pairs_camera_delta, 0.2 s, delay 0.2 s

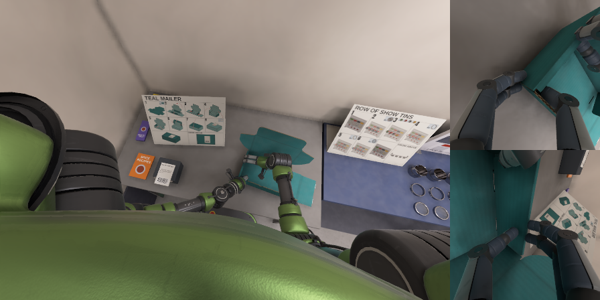R 114 54 975, -73 -7 68, -63 -30 -71, 11, tips 0 -20 146, 12 12 144, -12 6 143. L 74 155 978, 16 -7 98, 90 -41 -18, 2, tips 0 11 142, 12 -5 144, -12 -11 144. Base. Camera 1002, 0 -39 -92

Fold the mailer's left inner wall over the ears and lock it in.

R: position x=+5 y=+14 z=+24 rotation rx=-0.8 ry=+0.5 rz=-0.4 grip=-11 thumb thumb_x=+0 thumb_y=+1 thumb_z=+0 index index_x=+0 index_y=-21 index_z=-10 middle middle_x=+0 middle_y=-1 middle_z=-1 | L: position x=-2 y=+0 z=+6 rotation rx=-0.6 ry=+0.0 rz=-0.7 grip=-2 thumb thumb_x=+0 thumb_y=-23 thumb_z=-12 index index_x=+0 index_y=+19 index_z=-9 middle middle_x=+0 middle_y=+19 middle_z=-8 | base forward=+0 left=+0 turn_left=+0.0
